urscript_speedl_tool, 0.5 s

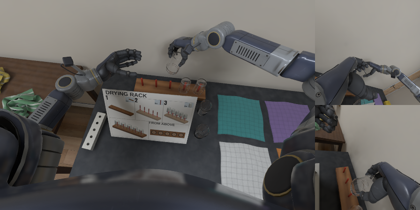R 85 503 477, -17 99 0, -61 -10 79, 50, tips 15 14 124, 21 77 125, 3 80 125, -13 74 121, -28 90 109. L -79 396 355, 99 0 -10, -10 1 -99, 78, tips 15 0 125, 21 -93 126, 4 -93 125, -12 -94 122, -27 -92 108. Base. Head 6 64. Camera 800, 0 90 43, 100 0 0

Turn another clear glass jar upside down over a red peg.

speedl(in_tool([-0.010, 0.018, 0.103, 0.20, -0.25, -0.15]), a=5) # right
rq_move(162) # right
set_thumb([0.000, 0.000, 0.000]) # right
set_index([0.000, 0.000, 0.000]) # right
set_middle([0.000, 0.000, 0.000]) # right
set_ring([0.000, 0.000, 0.000]) # right
set_little([0.000, 0.000, 0.000]) # right
speedl(in_tool([0.000, 0.000, -0.001, 0.00, 0.00, 0.00]), a=5) # left
rq_move(48) # left
set_thumb([0.000, 0.000, 0.000]) # left
set_index([0.000, 0.000, 0.000]) # left
set_middle([0.000, 0.000, 0.000]) # left
set_ring([0.000, 0.000, 0.000]) # left
set_little([0.000, 0.000, 0.000]) # left
set_base([0.000, 0.000, 0.000])
set_head([0.00, 0.00])
